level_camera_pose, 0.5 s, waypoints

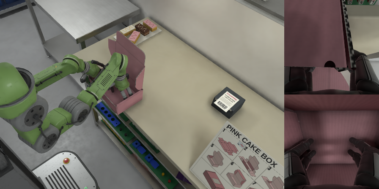R -88 1061 813, 1 100 1, -65 0 76, 90, tips 18 -53 146, 18 53 147, -18 53 146, -18 -53 147. L -184 1026 949, 56 69 46, -64 0 77, 51, tips 18 21 147, 18 -46 147, -18 -25 147, -18 23 147. Base. Camera 1958, 2 79 61, 100 -2 0
R478765453501600501435500576090t500500500i500500500m500500500r500500500 L454757487556569546436500577051t500500500i500500500m500500500r500500500 B500500500

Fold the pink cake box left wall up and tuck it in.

R478769453500600500435500576092i500502501r500499501 L454757488555570546436500577047t500496500i500500499r500490500
